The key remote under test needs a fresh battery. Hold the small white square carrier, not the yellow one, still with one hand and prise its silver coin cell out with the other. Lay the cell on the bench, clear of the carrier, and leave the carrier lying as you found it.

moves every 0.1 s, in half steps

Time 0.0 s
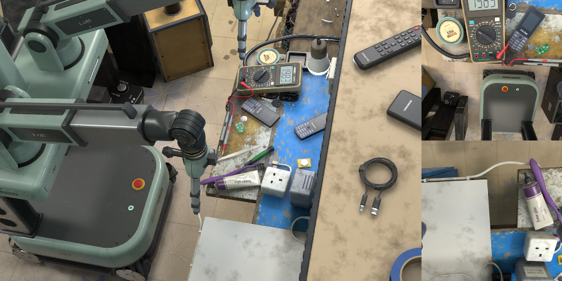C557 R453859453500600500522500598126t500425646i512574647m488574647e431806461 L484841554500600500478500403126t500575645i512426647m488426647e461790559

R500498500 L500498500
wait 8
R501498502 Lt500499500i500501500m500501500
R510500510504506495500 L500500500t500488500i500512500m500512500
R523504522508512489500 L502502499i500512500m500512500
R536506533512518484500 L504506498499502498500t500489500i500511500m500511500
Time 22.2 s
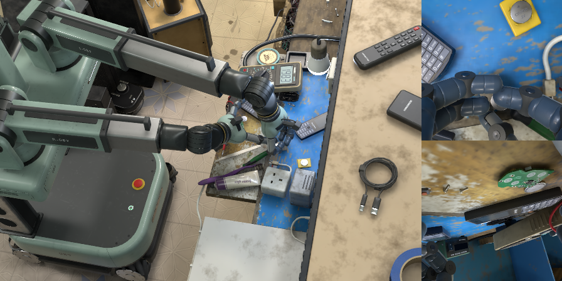C557 R484896520557559558439482578126t500425645i512574647m488574647e425858488 L503898501522597496451507413000t500509627i512500628m488493627e468841516

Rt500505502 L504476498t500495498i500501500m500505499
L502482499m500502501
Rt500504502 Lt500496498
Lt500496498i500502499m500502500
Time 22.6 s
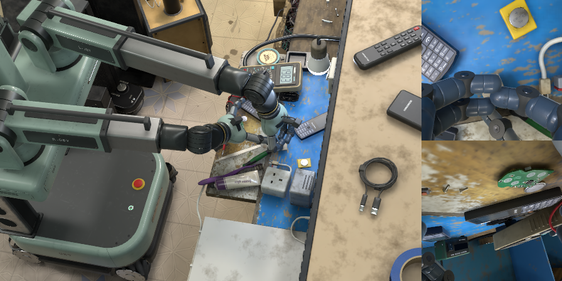C557 R484896520557559558439482577126t500425646i512574647m488574647e425858488 L504896501523597495451507413000t500507627i512500628m488496628e468838516

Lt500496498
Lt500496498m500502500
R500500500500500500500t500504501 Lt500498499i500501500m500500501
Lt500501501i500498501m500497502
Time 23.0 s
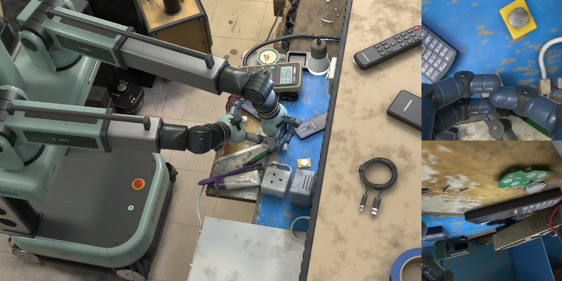C557 R484896520557559557439483578126t500427646i512574647m488574647e425858488 L504896501523597495451507413000t500507627i512499628m488496628e468838516

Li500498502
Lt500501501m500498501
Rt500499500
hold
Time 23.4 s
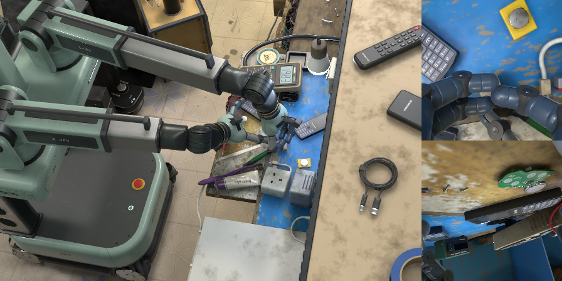C557 R484896520557559557439483578126t500428647i512574647m488574647e424858488 L504896501523597495451507413000t500508629i512498630m488494629e468838516

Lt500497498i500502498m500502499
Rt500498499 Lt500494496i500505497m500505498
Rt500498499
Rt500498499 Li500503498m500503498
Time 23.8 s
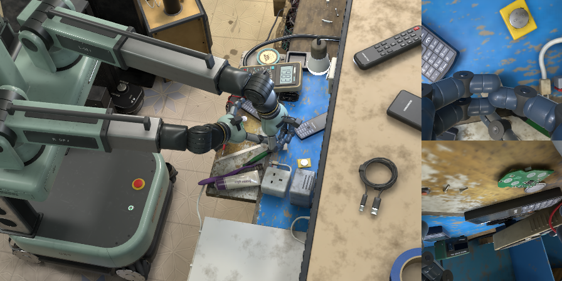C557 R484896520557559558439483578126t500427646i512574647m488574647e425858488 L504896501523597495451507413000t500506627i512499629m488497628e468838516

R499500503505500504500t500498499 Lt500500499i500499500m500498500
R500504504506500508500 Lt500508502i500490501m500490501
R500508504506500508500 Lt500514502i500484502m500487502
R499512503 Lt500513503i500484502m500486502
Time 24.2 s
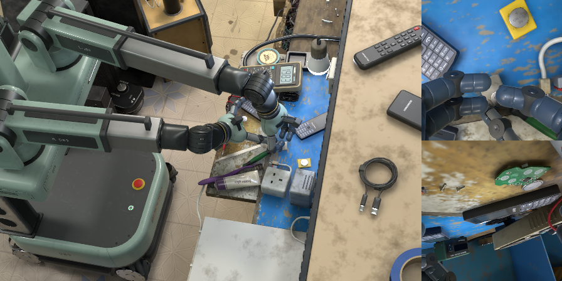C557 R484896520556559559440481577126t500424645i512574647m488574647e425858488 L504896501523597495451507413010t500515629i512488630m488487630e468838516

R499514503t500501501 Lt500508501
Rt500502501
Rt500503501
Rt500503501
hold
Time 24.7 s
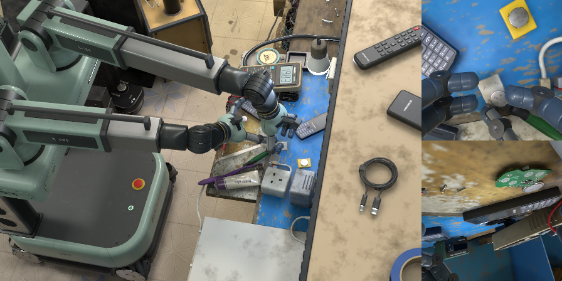C557 R484896520557559558439482577126t500424645i512574647m488574647e425858488 L504896501523597495451507413022t500520629i512481631m488481631e468838516

Rt500503502
Rt500504502
hold
R501512502 L500500500500502500500
L500502500498508501500
R504510503 L500506500496514502500
R507510501 L500508500496520505500
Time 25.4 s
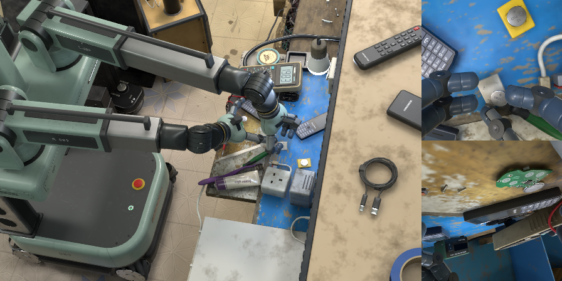C557 R484896520557559558439482578126t500425646i512574647m488574647e425858488 L503896501523597494448507415022t500520629i512481631m488481631e468838516

R509508500 L497510499494524506500
R512510501 L497510499494526506500
R513510500 L497510499493526504500
R513510500 L497510499493526504500
